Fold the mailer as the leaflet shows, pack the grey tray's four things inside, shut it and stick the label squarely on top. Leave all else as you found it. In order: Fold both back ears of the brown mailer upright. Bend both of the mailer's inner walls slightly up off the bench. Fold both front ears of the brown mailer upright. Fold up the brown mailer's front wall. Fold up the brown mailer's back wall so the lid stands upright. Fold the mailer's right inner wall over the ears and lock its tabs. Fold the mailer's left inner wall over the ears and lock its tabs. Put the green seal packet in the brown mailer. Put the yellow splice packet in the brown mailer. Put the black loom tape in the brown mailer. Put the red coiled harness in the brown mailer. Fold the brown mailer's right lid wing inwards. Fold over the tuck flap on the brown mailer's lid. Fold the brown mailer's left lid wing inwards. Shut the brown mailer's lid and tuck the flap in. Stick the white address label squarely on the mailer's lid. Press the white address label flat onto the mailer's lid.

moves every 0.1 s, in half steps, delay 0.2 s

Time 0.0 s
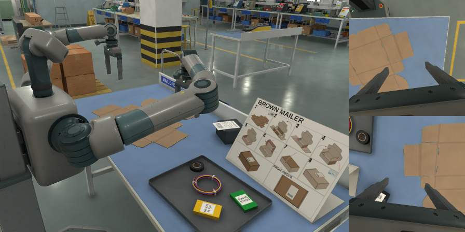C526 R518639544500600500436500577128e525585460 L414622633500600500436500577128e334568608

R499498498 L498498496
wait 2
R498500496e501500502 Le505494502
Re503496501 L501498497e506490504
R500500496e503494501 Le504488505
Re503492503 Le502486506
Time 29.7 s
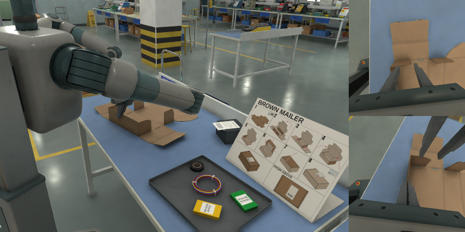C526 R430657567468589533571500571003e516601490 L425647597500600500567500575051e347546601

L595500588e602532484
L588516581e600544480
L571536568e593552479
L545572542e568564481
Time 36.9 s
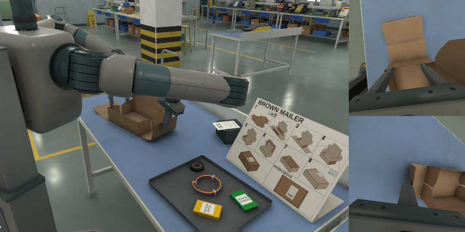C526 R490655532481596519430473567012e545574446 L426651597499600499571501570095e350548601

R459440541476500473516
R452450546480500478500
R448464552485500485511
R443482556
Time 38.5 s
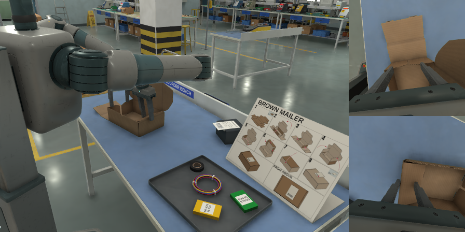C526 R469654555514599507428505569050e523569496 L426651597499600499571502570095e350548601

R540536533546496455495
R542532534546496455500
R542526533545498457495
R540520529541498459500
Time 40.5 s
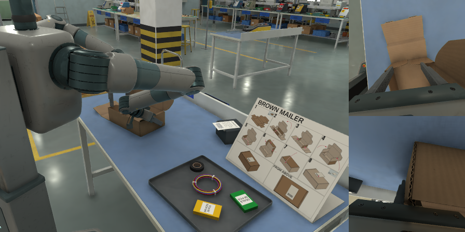C526 R484666565554563556427503568012e517584499 L426651597499600499571502570095e350548601

R513534505508502484500e463508535
Re467512529
R513528505511502485500
hold
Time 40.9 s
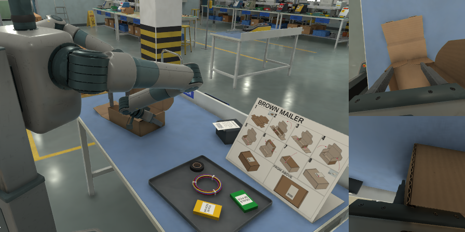C526 R484667565554564554427503569012e515581501 L426651597499600499571502570096e350548601

hold
hold
R514520507508500477521 L497496499
R516514506506498472500 L490472502498496501500
R518512506505498465500 L463456522500470500500
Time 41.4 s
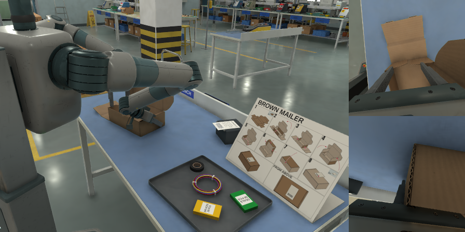C526 R484667565554564555427503569011e515580502 L426651597499600498571502570095e351548601

R519514505504500462500 L437452546503442497460
R518518506506502467500 L421474561501420497460e411482500
R515520505507504475500 L419500566499412498460e419500499
R505514502512506493500 L428522567496408500460e436512498
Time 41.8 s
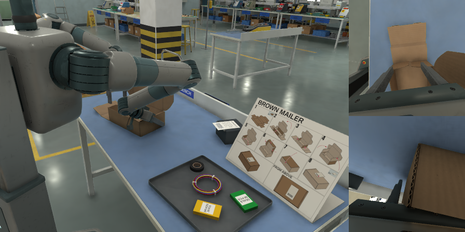C526 R485666565558560554426513566033e512578505 L419645601500600499556501583074e339545601

R499506498516508508500 L434534564494408500460e443524498
R497504497517508515500 L435540564491408499475e446526496
R495502498517506515500 L434538560493410499500e448526495
R497502499515504509500 L433536558493410499500e455526495
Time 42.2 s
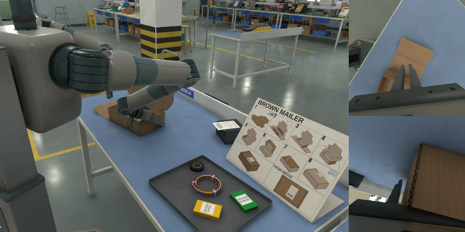C526 R485666565557562554426510566033e513578504 L408648611501600497513503599015e331546600

R497500499510502502500 L433536558494410500500e461524495
L437538561493408499500
R501502497503502497475 L439542558493414499500
L458554539495438498500
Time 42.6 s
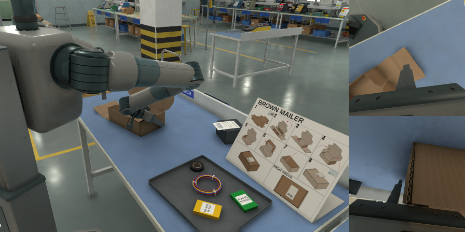C526 R484666565553563557427500568033e516579501 L397655622505600493461508592000e322550599

L480566519495468498500
L496564502497490497500
L505554496496498495500
L511532489494500492500e509528501
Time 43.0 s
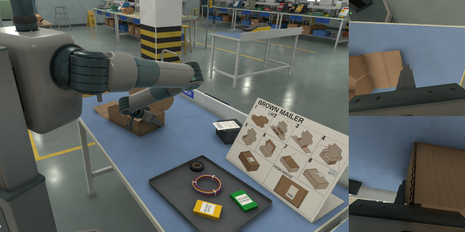C526 R484666565553563557427500569010e516580501 L389663629509599492429512569000e317556598

L515514483488500488500e501520497
L516488480481500480500
L515470483473500472500
L515452485472500468500
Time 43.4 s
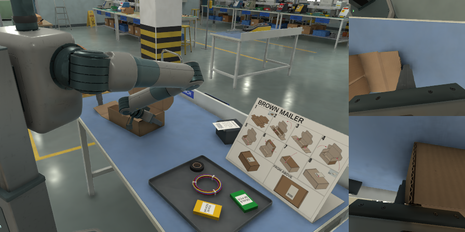C526 R484666565553563557427500569010e516580501 L390670628513598488429518568000e318561598

L520442481475500471500
L531448470
L543460458497500497500
L553474445509500511500e531466511
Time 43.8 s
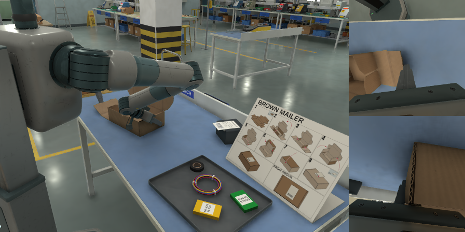C526 R484666565553563557427500569010e515579501 L393664626528592473433539563000e313564597

L558482441518500518500e550454516
L552470448522502521500
L541452459519500520514
L534438467520500522500
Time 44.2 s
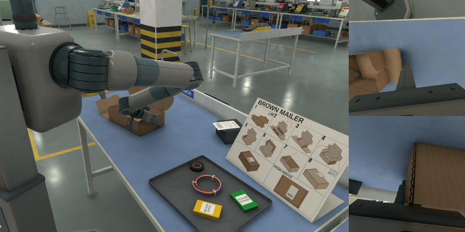C526 R484666565553563557427500569010e515579501 L401659618525594477432534565000e317557598

L532432467523500523523
L537434463525500524500
L541438459525500524517e584434504
L547450452520500522500e590442502
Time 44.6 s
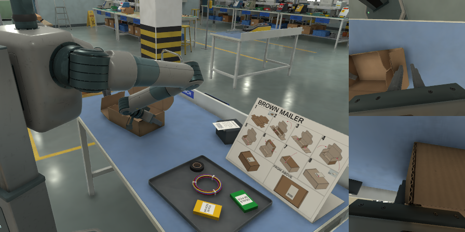C526 R484666565554562557427500569010e515579501 L407649612513598488429517568029e325546600

L552462448513500516510e591454499
L556480442
L558498441503500503506
L553514445
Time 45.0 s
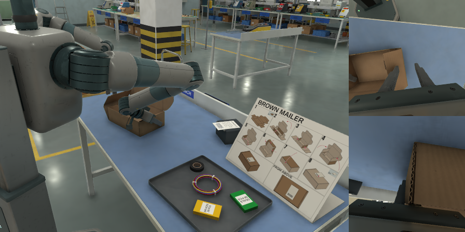C526 R484666565554562557427500569009e515580502 L415641605501600499427501569056e339538600

L544526454500502500503
L532534467501502502500
L521540478503500503500
L516542487509500501500
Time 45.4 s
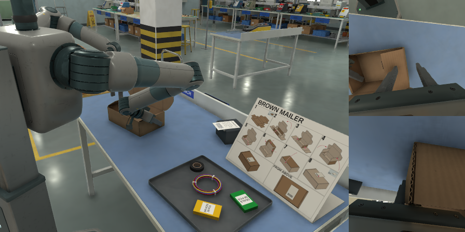C526 R484666565554562557427500569009e515580502 L424643596500600500428500569064e348539600

L515544494516500498496
L520546500521502489500e522516500
L525548507528502480490
L530546514533502469500e489540505
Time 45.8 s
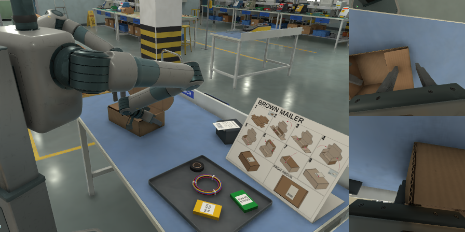C526 R484666565554562557427500569009e515580502 L426650594500600504428497569060e352542600

L531542522539502462500e464574508
Re499510498 L530538531543502458500e454592508
L533534538546504455495
L535530542546504455500
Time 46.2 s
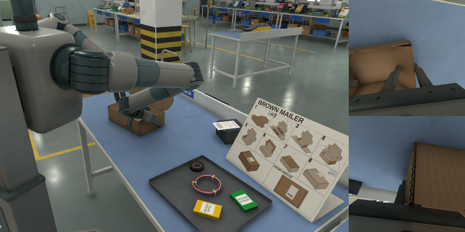C526 R484666565554562557428500569010e516580502 L431658597517595525428495569050e349552601

L534526540544504456495
L529518540541502459500
L525514535537502463492e469592487
L513508531528500473500e478562489
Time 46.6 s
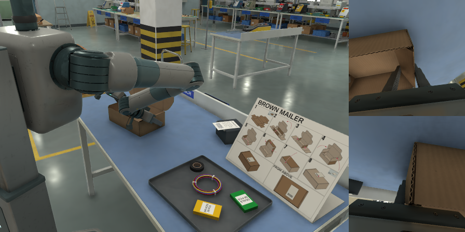C526 R484666565554562556428500569010e516580501 L436663603537582544428495569043e344564601

L504508526519500483482
L497506525
L496506517507496497490
L495504515504496500490
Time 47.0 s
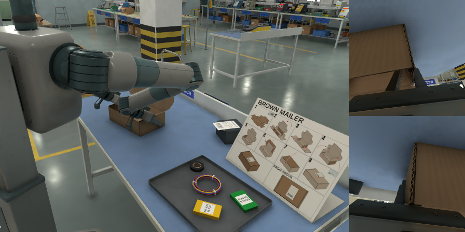C526 R484666565554562556428500570010e515580501 L438664608551566555429496570027e338575599

L496502512505496502490
L498502512505496502491
hold
L501506508
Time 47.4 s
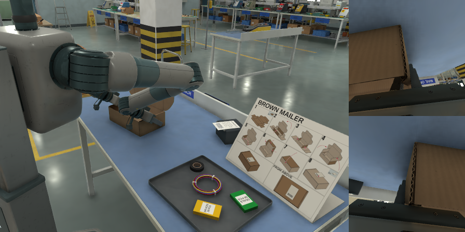C526 R484666565554562556428500570010e515580501 L438664609553565555429498571017e336576599

L501514508
L501518508507496501495
L502524510510496498500
L502528510510496498500
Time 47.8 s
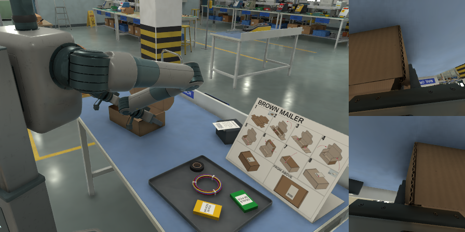C526 R484666565555562556428500570010e515580501 L437665610553565555429498571014e336576599

L504532509512496497500
L504534509515496494500
L506534510516498491500
L506532510
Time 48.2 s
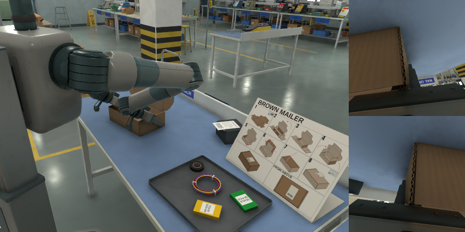C526 R484666565555562556428500570010e515580501 L437666610553563556429497570013e336578598

hold
hold
hold
R497504499502496499523 L506524510521500493519
L509518511526502496500e518540490
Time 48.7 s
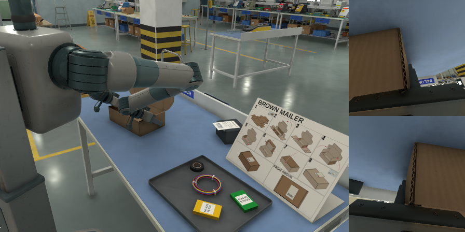C526 R484666565555562556428500570010e515580501 L437666610553563557429497570013e336578598

L508518514534504499500
R502502499503498497500 L507518517538502497500
R502502499 L506522515533498495500
R501502497 L505522511523496493500
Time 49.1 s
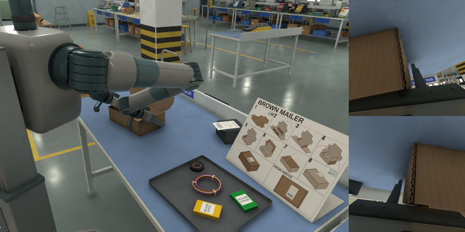C526 R484666565553563556428499569033e516580501 L438666610553562558431492572032e337578598

R501494493496502495500 L501510502500494494500
R498484486486504497500 L494492492480490498500e491482504
R489462479473504509500 L486466482469488509500e496436512
R475440471465504525500 L475438471464490523500e511394515
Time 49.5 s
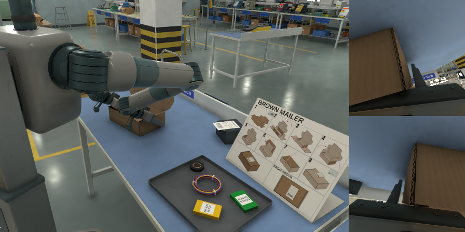C526 R484666565554563556428500569033e516580501 L438666611552561559432487572032e338578599

R465422463460504538500 L464418461463494535500e521364513
R461416458459504543500 L460412456460496540500
R470420469468502533500 L468416465470496532500
R483430481482502520500 L481424480482498518500
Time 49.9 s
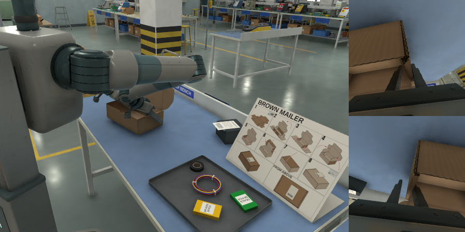C526 R480657560546580540429505570033e521566500 L434657606540580545429495571032e339557601

R512444478494512511500 L471436497488498512500e485430495
R540456462500526511500 L449444513488500512500
R572476440502544514500 L419458523481500517500e427452491
R593496420501556519500e566502403 L394474527475500519500e408480488
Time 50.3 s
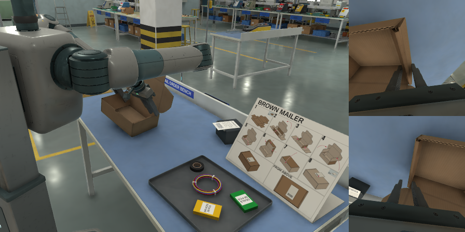C526 R478646557536588530430505571033e523559497 L430646603530588536429495570032e339546601

R604512411502562521500e569512389 L382486529472498522500e406494487
R606516411503564523540e565514380 L377490532472498522500e411494485
R606520411505566522540e559516376 L377490533472498522500
R606518411505566522528 L377490533472500522500e424512484
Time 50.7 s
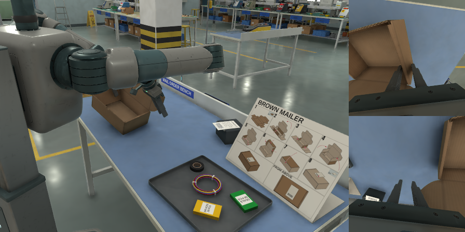C526 R494644544534592519457497590033e536559478 L412641608519596523429497571032e321539598

R606518411502566521500 L375490532471500525500e433518484
R606518411502564521500 L379490531473500524500
R604518411502564521500 L411492522479500517500
R604516411504564520500 L453494511
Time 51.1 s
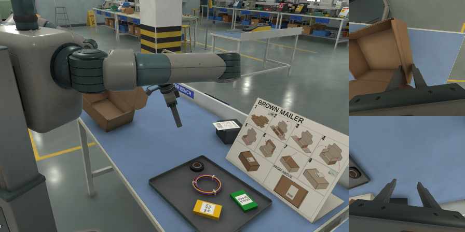C526 R512648529527596509494492600074e545560456 L391639614506600507429500571032e308541595

R604516411504566520500
R604518411503566523500
R603516414503564523500
R603516414503564523500e500496405
